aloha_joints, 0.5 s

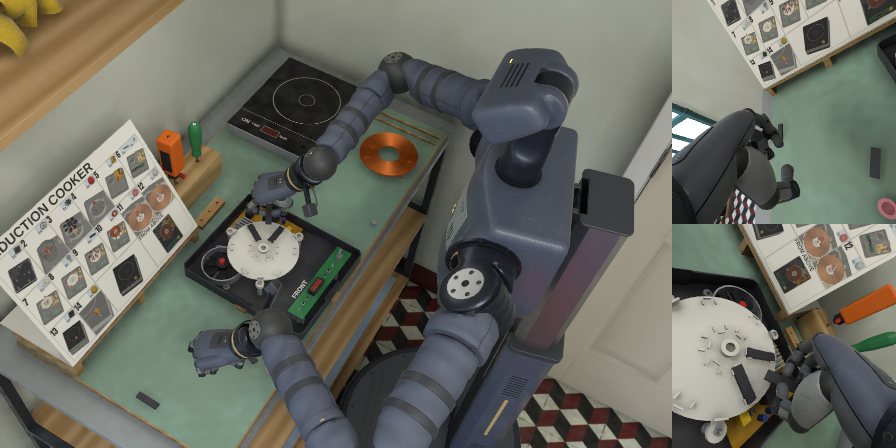R joints 66 38 -90 111 29 -71 64, 526 -106 907, 6 -13 -99, 96 28 2, 2, tips 18 34 107, 18 58 108, 7 44 67, -10 42 59, -22 41 53. L joints 58 73 -73 122 43 -63 62, 491 311 963, 0 0 -100, -100 -7 0, 14, tips 18 -26 107, 17 -67 108, 6 -44 74, -10 -40 66, -21 -39 59. Torso joints 756. Base. Camera 209 910 2253, 9 -61 -79, -96 -25 8
[1.008, 1.281, -1.274, 2.135, 0.744, -1.093, 1.087, 0.14, 0.018, -0.026, 0.107, 0.017, -0.067, 0.108, 0.006, -0.044, 0.074, -0.010, -0.040, 0.066, -0.021, -0.039, 0.059, 1.144, 0.670, -1.563, 1.939, 0.505, -1.241, 1.114, 0.03, 0.018, 0.034, 0.107, 0.018, 0.058, 0.108, 0.007, 0.044, 0.067, -0.010, 0.042, 0.059, -0.022, 0.041, 0.053, 0.756, 0.000, 0.000, 0.000]

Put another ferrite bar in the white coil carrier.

[1.007, 1.281, -1.275, 2.133, 0.743, -1.091, 1.087, 0.15, 0.017, -0.026, 0.107, 0.018, -0.067, 0.108, 0.006, -0.044, 0.074, -0.010, -0.040, 0.066, -0.021, -0.039, 0.060, 1.169, 0.513, -1.622, 1.942, 0.538, -1.164, 0.912, 0.00, 0.018, 0.036, 0.105, 0.018, 0.056, 0.107, 0.007, 0.044, 0.067, -0.010, 0.042, 0.058, -0.021, 0.040, 0.053, 0.757, 0.000, 0.000, 0.000]
